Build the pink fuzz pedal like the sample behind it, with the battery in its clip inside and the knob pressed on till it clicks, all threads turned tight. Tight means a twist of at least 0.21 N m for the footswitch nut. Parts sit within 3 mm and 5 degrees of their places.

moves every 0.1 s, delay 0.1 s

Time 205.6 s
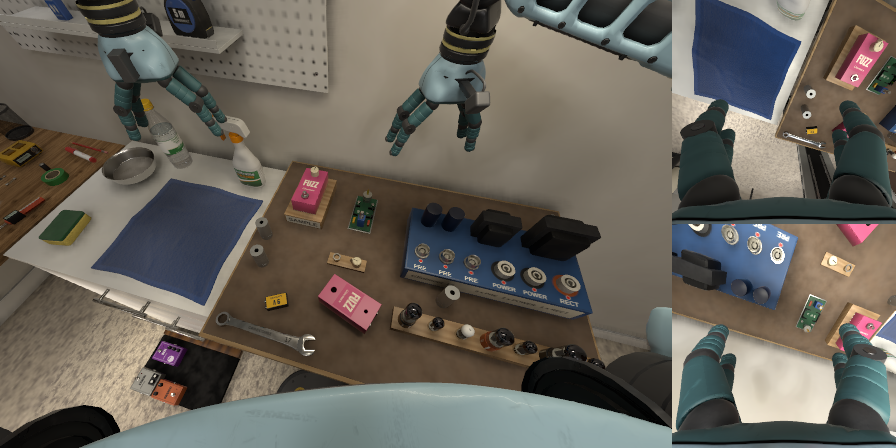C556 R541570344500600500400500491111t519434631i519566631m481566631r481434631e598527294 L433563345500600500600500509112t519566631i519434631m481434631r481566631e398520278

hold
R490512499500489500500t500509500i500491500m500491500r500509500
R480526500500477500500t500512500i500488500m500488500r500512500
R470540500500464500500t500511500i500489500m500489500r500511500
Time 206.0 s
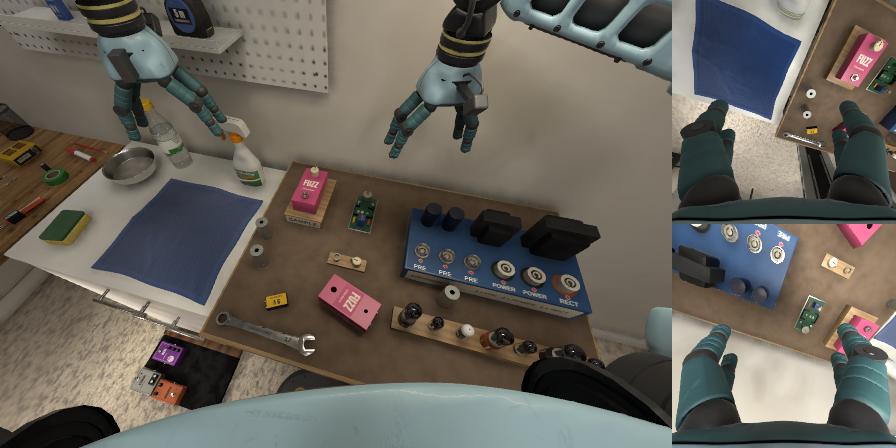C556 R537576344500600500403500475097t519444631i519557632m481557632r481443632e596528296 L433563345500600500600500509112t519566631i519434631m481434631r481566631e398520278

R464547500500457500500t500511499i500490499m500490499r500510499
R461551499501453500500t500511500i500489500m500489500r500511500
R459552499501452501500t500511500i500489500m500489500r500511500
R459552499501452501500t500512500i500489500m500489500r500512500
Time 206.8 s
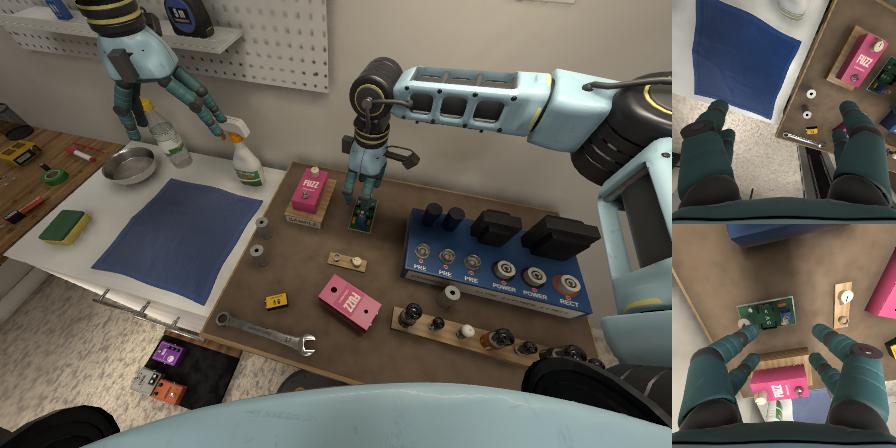C556 R513607345500600499467499406047t519470631i519534631m481534631r481466631e579542307 L433563345500600500600500509112t519566631i519434631m481434631r481566631e399520278

Rt500505500i500490500m500490500r500507500
Rt500504500i500494500m500494500r500506500
Rt500505499i500494498m500494498r500507498
Rt500515495i500478492m500478492r500523492
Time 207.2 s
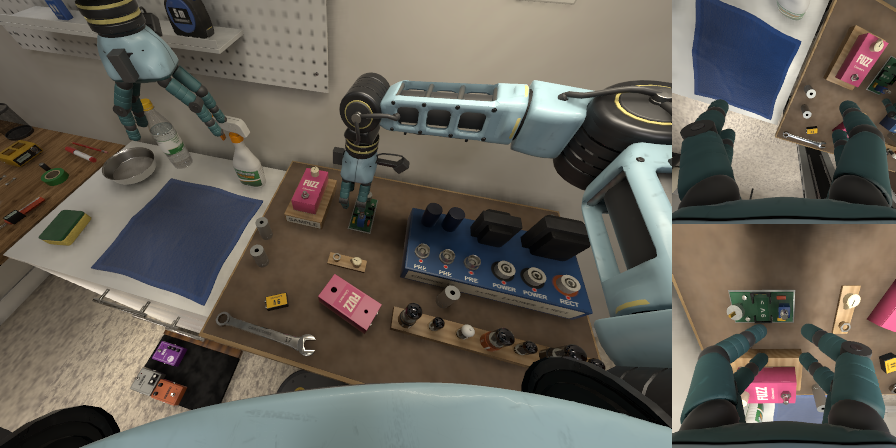C556 R511609345500600500474500403029t519477631i519523631m481523631r481477631e578544308 L433563345500600500600500509112t519566631i519434631m481434631r481566631e398520278

Rt500501500i500499500m500499500r500501500
Rt500497501
Rt500493502
hold
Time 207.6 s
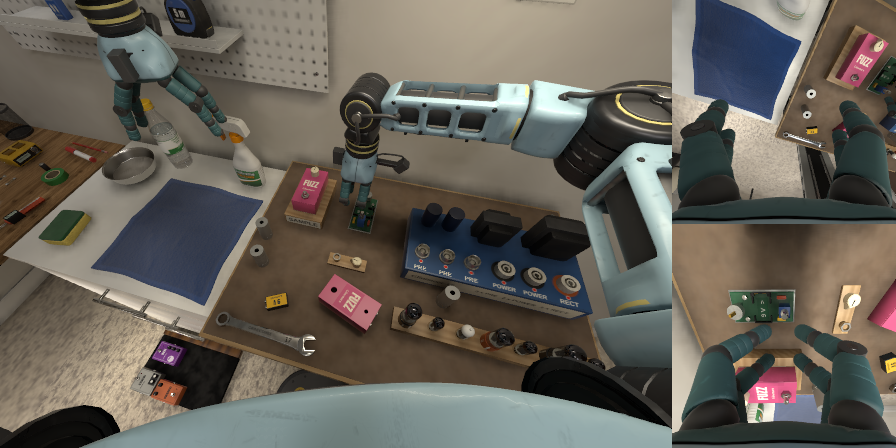C556 R511609345500600500474500403027t519478631i519522631m481522631r481478631e578544308 L433563345500600500600500509112t519566631i519434631m481434631r481566631e398520278

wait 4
R501499498
hold
hold
hold
R501514498e498504501
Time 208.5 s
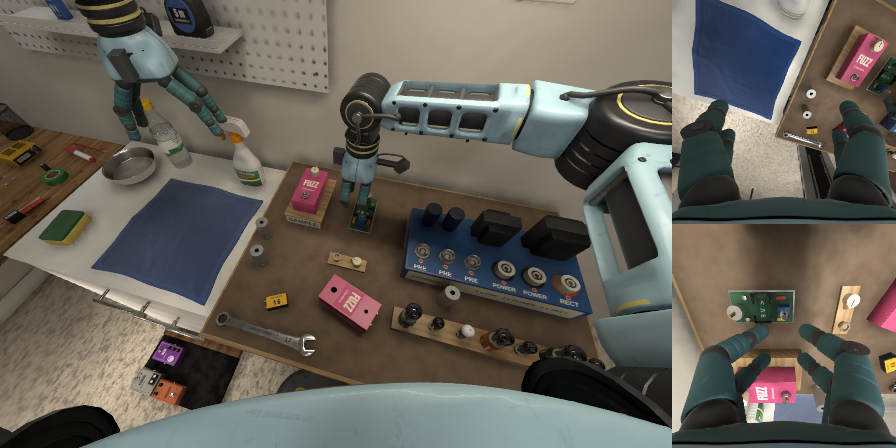C556 R511609344500600500474500403030t519477631i519523631m481523631r481476631e578543308 L433563345500600500600500509112t519566631i519434631m481434631r481566631e398520278

R500529497e496509502
R500540497
R500542498
R500535499
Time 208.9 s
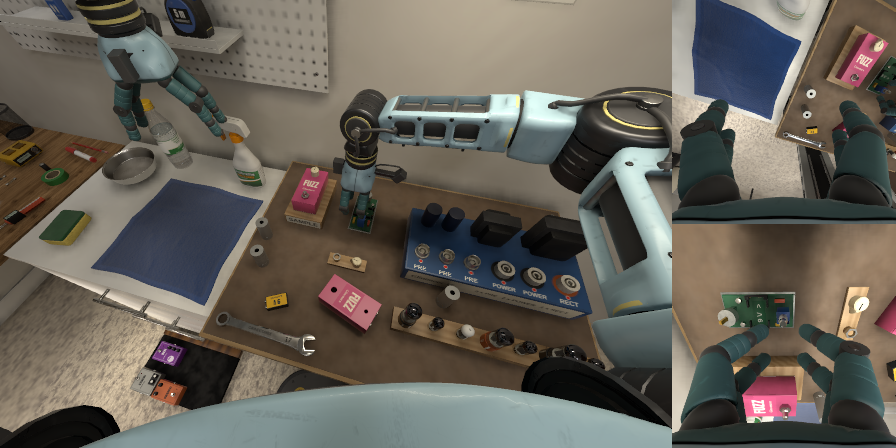C556 R511619344500600500474500403030t519477631i519523631m481523631r481476631e577548309 L433563345500600500600500509112t519566631i519434631m481434631r481566631e398520278

R500526498
R501515499
hold
hold
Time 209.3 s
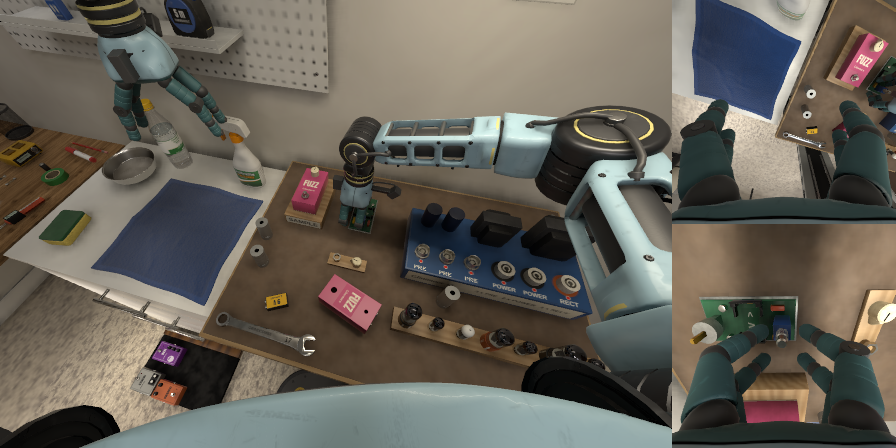C556 R511628344500600500474500403030t519477631i519523631m481523631r481476631e576551309 L433564345500600500600500509112t519566631i519434631m481434631r481566631e398520278

hold
hold
Rt500510500i500490500m500490500r500511500
Rt500504499i500492498m500492498r500508498
Rt500503500i500496500m500496500r500504500
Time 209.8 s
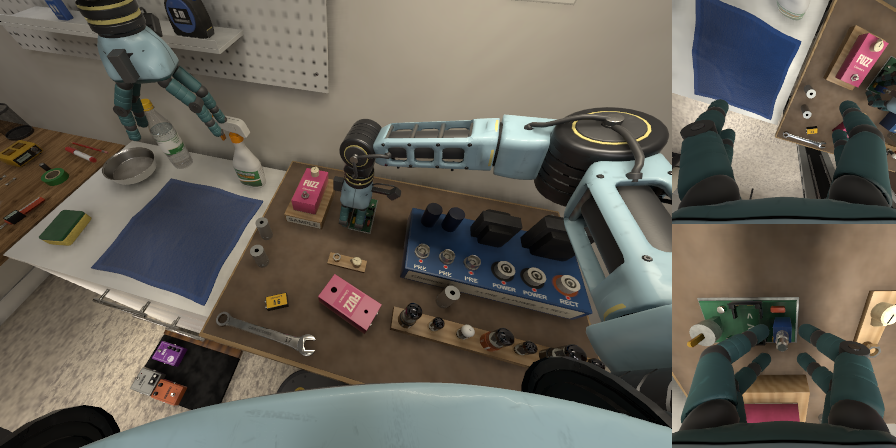C556 R511628344500600500474500403019t519482631i519518631m481518631r481483631e576551309 L433564345500600500600500509112t519566631i519434631m481434631r481566631e398520278

Ri500497500m500497500r500503500
Rt500509498i500488496m500488496r500512496
Rt500516493i500477489m500477489r500523489
Rt500501500i500498500m500499500r500502500
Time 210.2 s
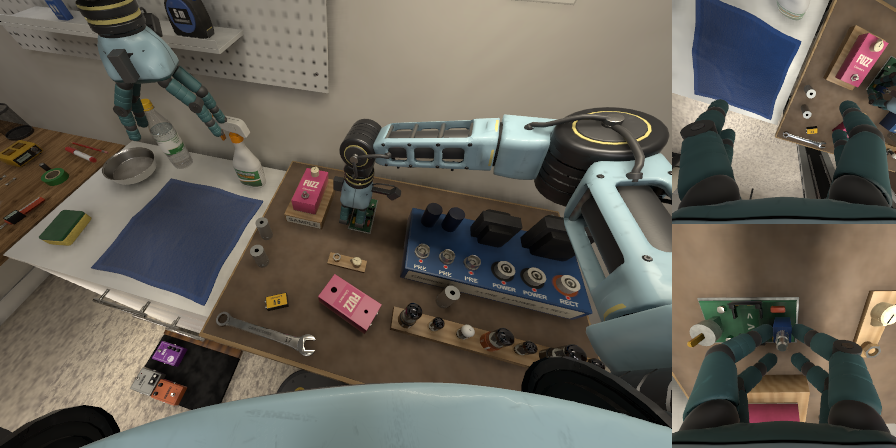C556 R511628344500600500474500403013t519484630i519513630m481507627r481493627e576551309 L433564345500600500600500509112t519566631i519434631m481434631r481566631e398520278

Rt500507497i500487495m500494498r500506498
Rt500515494i500476488m500484492r500516492
Rt500519491i500471484m500478487r500521487
L504505494500504500500
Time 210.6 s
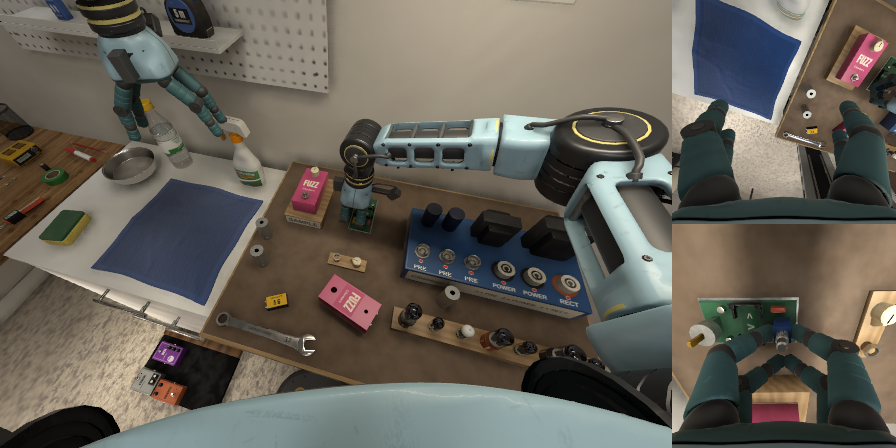C556 R511628344500600500474500403012t519485630i519513630m481505627r481495628e576551309 L433563345500600500600500509112t519566631i519434631m481434631r481566631e398520278

R500498499t500520491i500471483m500479487r500521487 L511514484500511500500
R500491498 L518524473500520500500
R499480497 L523532465500527500500
R495475494500509499500 L526537459500531500500
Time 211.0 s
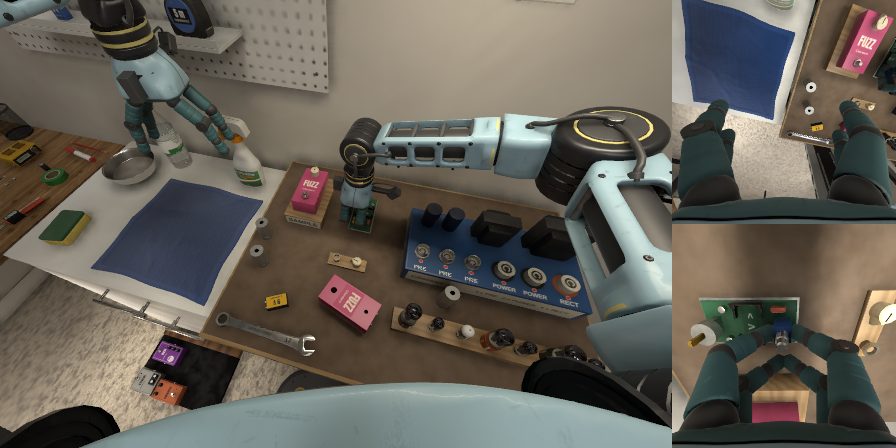C556 R511624343500600500473500404011t519485630i519513630m481505627r481495627e577550309 L439572336499600500599501484112t519566631i519434631m481434631r481566631e394523275

R489477490500524499500 L528539457500532500500
R484485486500535500500 L529540456499533499500
R482493485500540500500 L529541457499533499500e493511498
R485504486500533500500 L529541457499533499500
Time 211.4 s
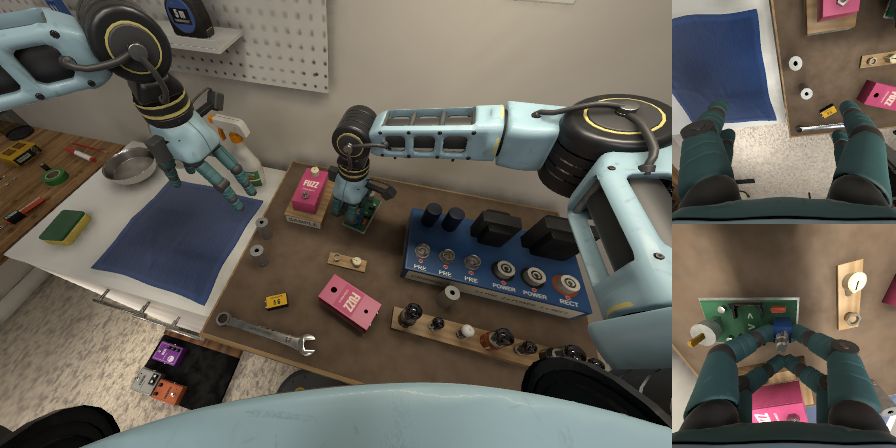C556 R506620340500600500443500418011t519485630i519513630m481505627r481495627e575547309 L448585324499600500588501452112t519566631i519434631m481434631r481566631e390527273

R491516491500520500500 L529541457499533499500
R497522495 L529540457500534499500
R500521498 L529540457500534499500
R501515498 L529540457499533500500
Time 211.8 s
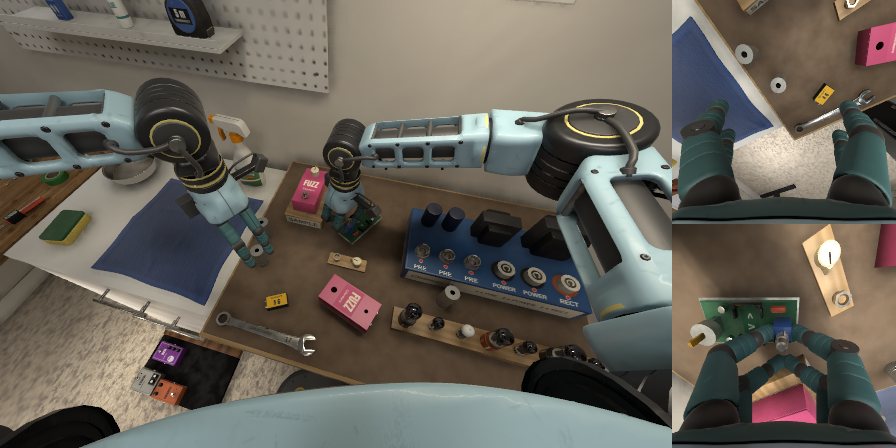C556 R504626338500600500429500429011t519485630i519513630m481505627r481495627e572550310 L458599309500600501561501421112t519566631i519434631m481434631r481566631e391531275

L529540457499532500500e514511519
L526536461499529499500e515509518
L521529468500524499500
L514519478500517499500
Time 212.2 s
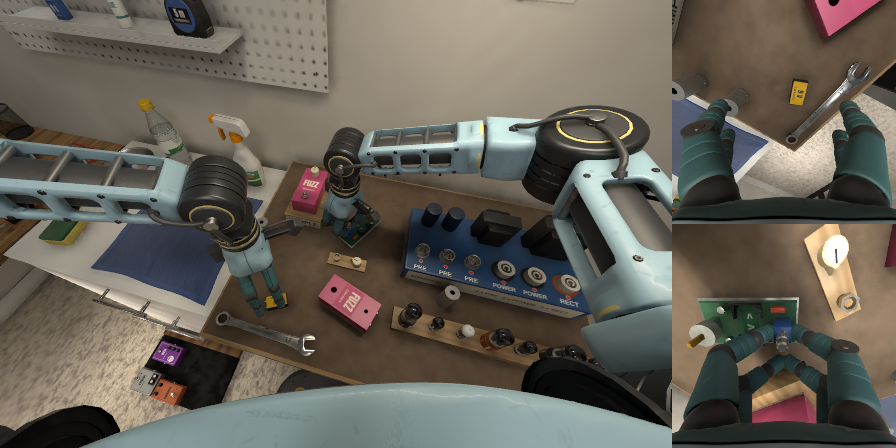C556 R504628338500600500429500429011t519485630i519513630m481505627r481495627e572551310 L467612296500600500530500405112t519566631i519434631m481434631r481566631e396534282

L508510488
hold
hold
hold
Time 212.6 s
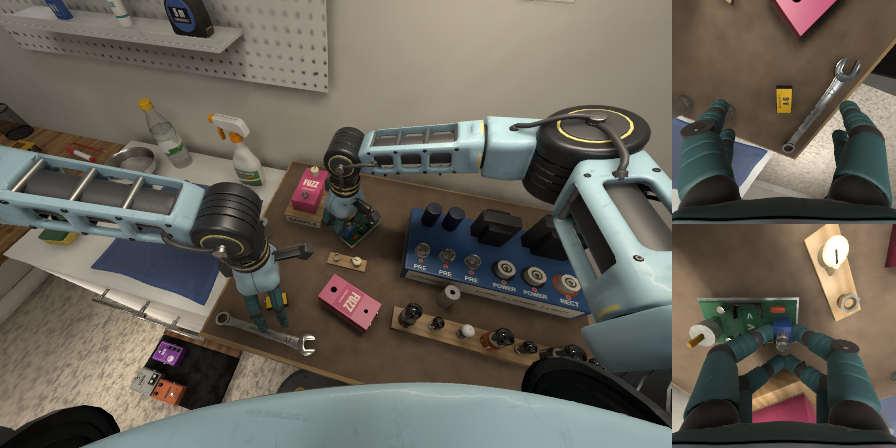C556 R504628338500600500429500429011t519485630i519513630m481505627r481495627e572551310 L469615293500600500522500403112t519566631i519434631m481434631r481566631e397535283

L500499499
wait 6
Rt500510496i500484493m500489494r500511494 L500501498t500488500i500512500m500512500r500488500
Rt500501500i500501500m500499500r500499500 L500502498
Rt500498500i500502500m500502500r500498500 L500502498t500489500i500511500m500511500r500489500
R500498499t500496500i500504500m500504500r500496500 L500503499t500489499i500510499m500510499r500489499
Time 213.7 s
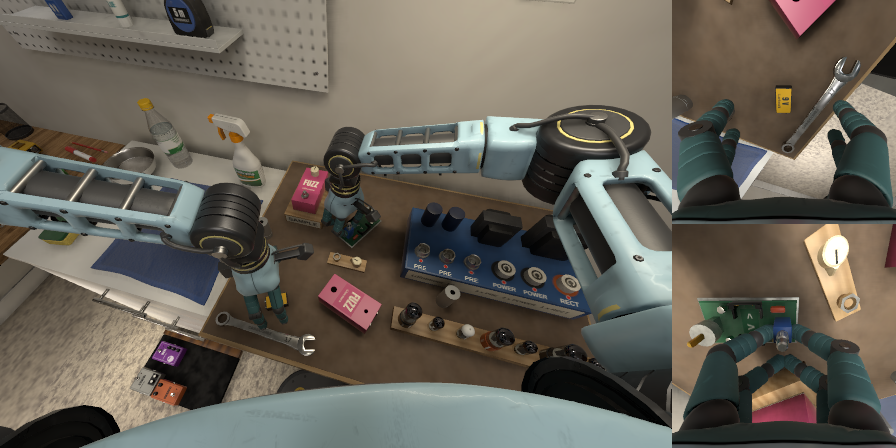C556 R504628338500600500429500429015t519483630i519515631m481506628r481493628e572551310 L469615293500600500522500403093t519554631i519445631m481445631r481555631e397535283

R500488499t500493500i500506500m500510501r500491501 L500503499t500489500i500511500m500511500r500489500
R500476500t500493500i500507500m500512502r500489502 L500503499t500489500i500511500m500511500r500489500
R502465499t500498501m500511503r500489503 L500503499t500488500i500512500m500512500r500488500
R506462498500501500500t500500501m500508502r500492502e506479498 Lt500488500i500511500m500511500r500489500
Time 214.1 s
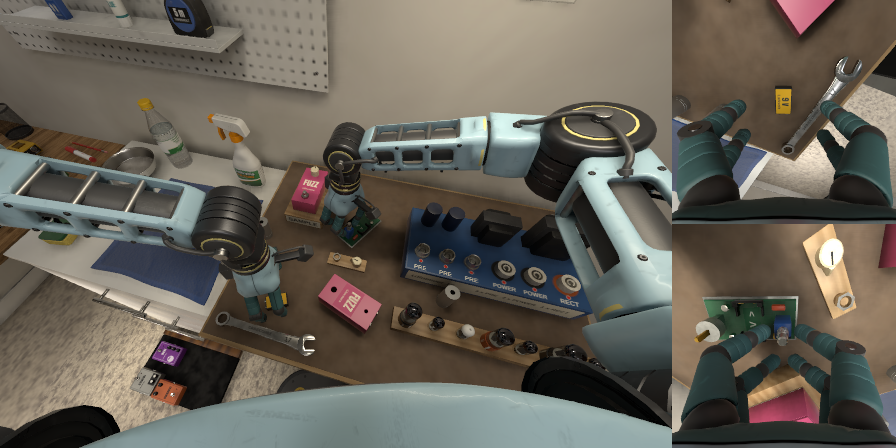C556 R504621338500600500429500429028t519477630i519521631m481517630r481483630e573548310 L469616293500600500522500403067t519540631i519457631m481457631r481543631e397536283

R518463495500506500500e518478494 L500503499t500488500i500511500m500511500r500489500
R532467493500512500500e531481489 L500503499t500495500i500512500m500512500r500488500
R544470490500517500500 L501503499t500495500i500505500m500505500r500495500
R551472488500519500500m500501500 L501502499i500505500m500505500r500495500
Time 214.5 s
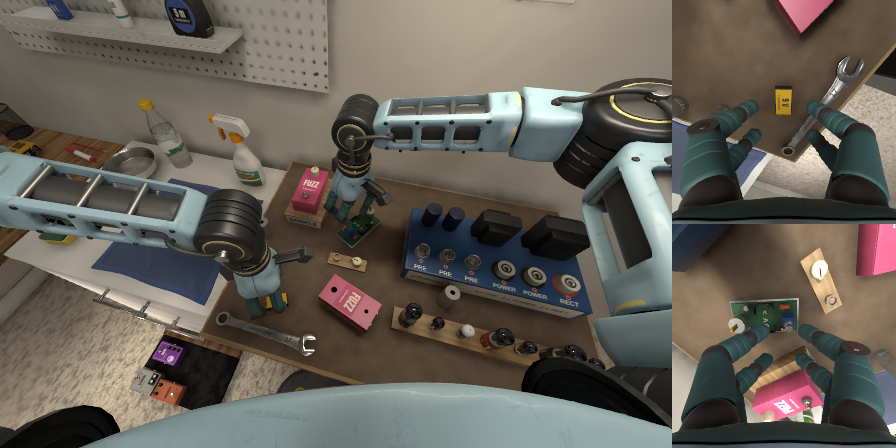C556 R511611336500600501423500436029t519477631i519523631m481521631r481479631e583541306 L469617293500600500522500403046t519531631i519469631m481469631r481531631e397537284

R555473488499520499500r500499500 L501502499t500496499i500505499m500505499r500495499
R555473488499521499500 L500503498t500490497i500516496m500516496r500484496
R555474488499521499500 L500503499t500495499i500508498m500508498r500493498
R555474487499521499500 L499503499t500502501i500498501m500498501r500502501
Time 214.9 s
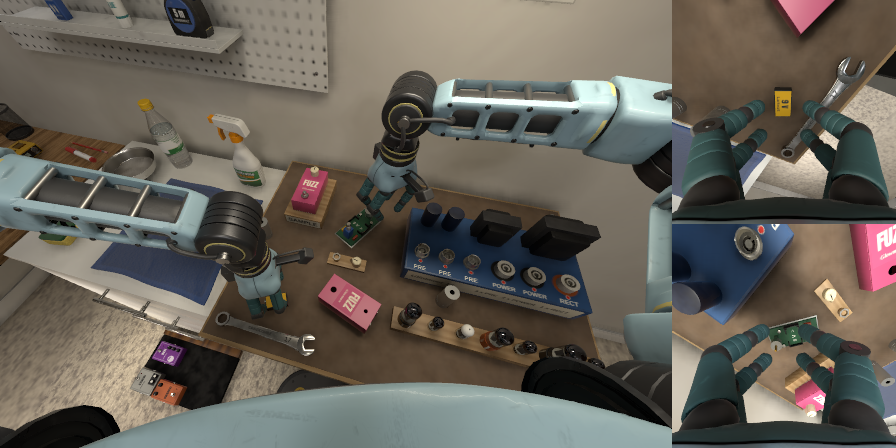C556 R532600332500600501409500459029t519477631i519523631m481522631r481478631e599538296 L468619293500600500522500403026t519522629i519480629m481480629r481520629e397537284

R555474487499520499500 L499503499i500493502m500493502r500507502
R553475488499519500500 L499503499
R544479490499516500500 L500503499
R534484492500513499500 L500503499
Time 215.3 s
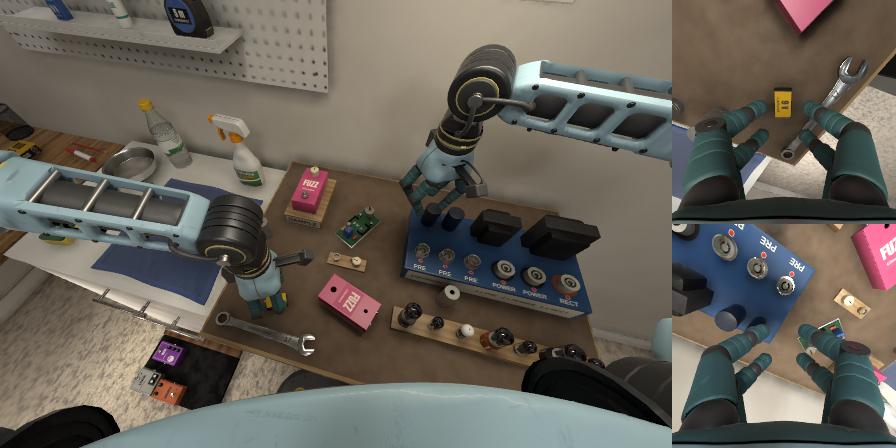C556 R548592329499600500402499478029t519477631i519523631m481522631r481478631e612538283 L468620293500600500523500403037t519527631i519474631m481474631r481526631e397538284

R520490495 L500503499
L499503499
L499503499
L499503498
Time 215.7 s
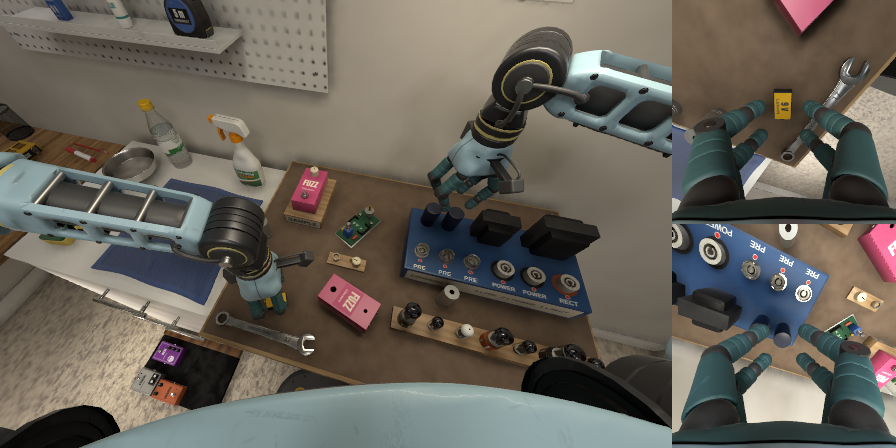C556 R555589328500600500401500487029t519477631i519523631m481522631r481478631e615539280 L468621293500600500522500403038t519527631i519473631m481473631r481527631e397538285

L499503498
L499503498
L500504499
L500506499
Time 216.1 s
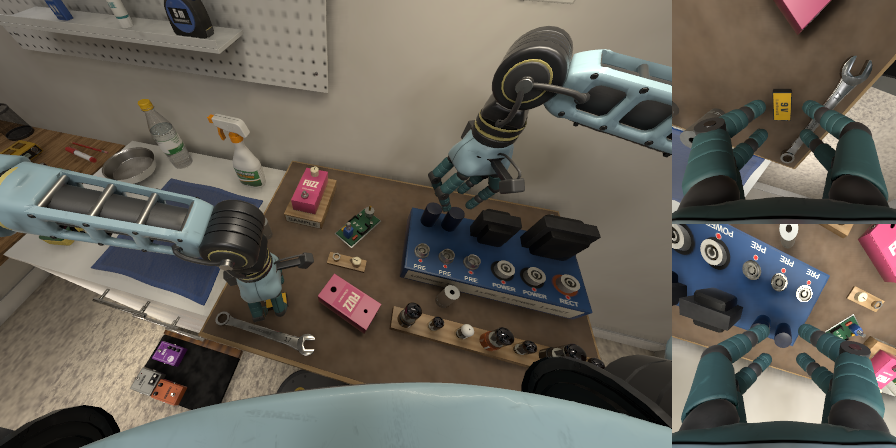C556 R555589327500600500401500487029t519477631i519523631m481522631r481478631e615539280 L468622292500600500523500403038t519527631i519473631m481473631r481527631e397539285

L500515499
L499523499
L499526499
L499522499
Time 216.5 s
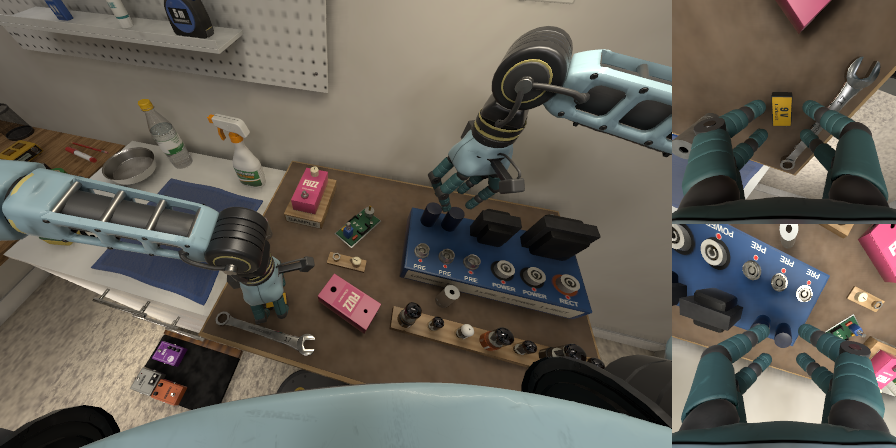C556 R555589328500600500401500487029t519477631i519523631m481522631r481478631e615539280 L468629293500600500522500403038t519527631i519473631m481473631r481527631e399543286

L499513499
L499506499
hold
L500500499
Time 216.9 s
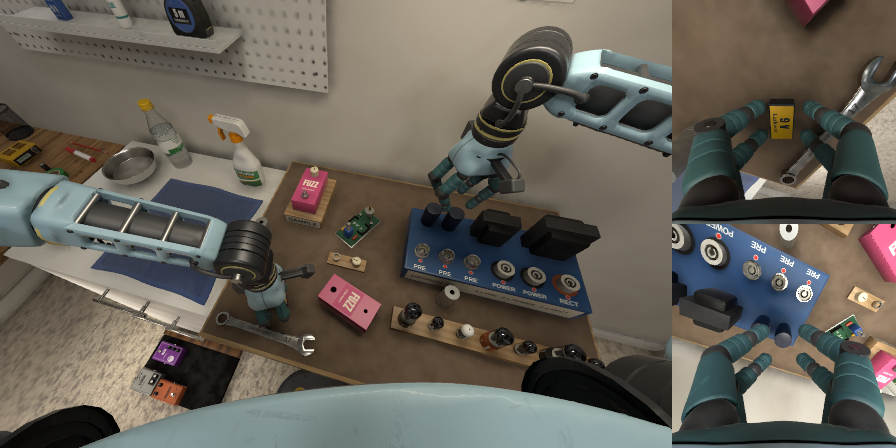C556 R555589327500600500401500487029t519477631i519523631m481522631r481478631e615539280 L468632292500600500522500403038t519527631i519473631m481473631r481527631e399545287

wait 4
R499499499
hold
hold
Lt500495500i500505500m500505500r500495500
hold
Lt500495500i500505500m500505500r500495500
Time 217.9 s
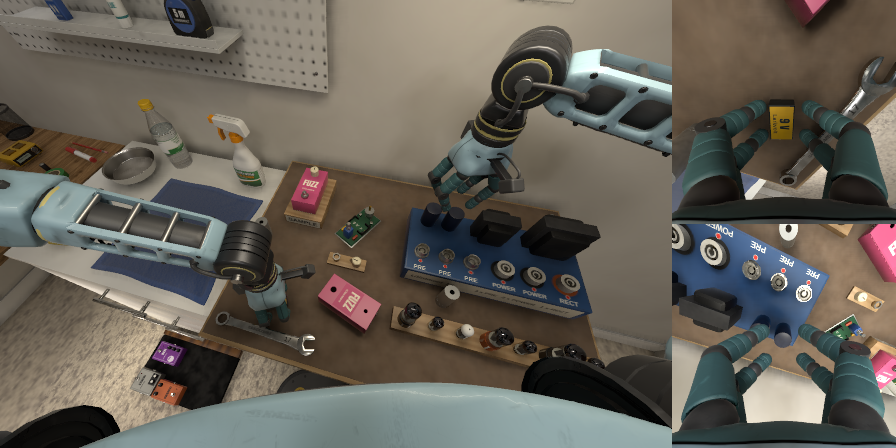C556 R555589328500600500401500487029t519477631i519523631m481522631r481478631e615539280 L468632292500600500522500403031t519523631i519476631m481476631r481524631e399545287

Lt500495500i500505500m500505500r500495500
Lt500495500i500505500m500505500r500495500
Lt500498499i500504499m500504499r500497499
Lt500493497i500511496m500511496r500489496
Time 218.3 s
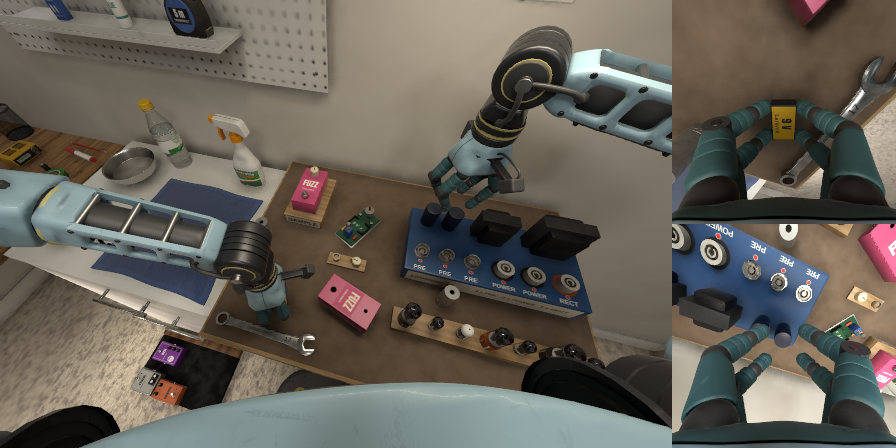C556 R555589328500600500401500487029t519477631i519523631m481522631r481478631e615539280 L468632292500600500522500403024t519519631i519479631m481480631r481520631e399545287

Lt500488495i500520492m500519492r500481492
Lt500486495i500522491m500522491r500478491
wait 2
L500499499
L500492500
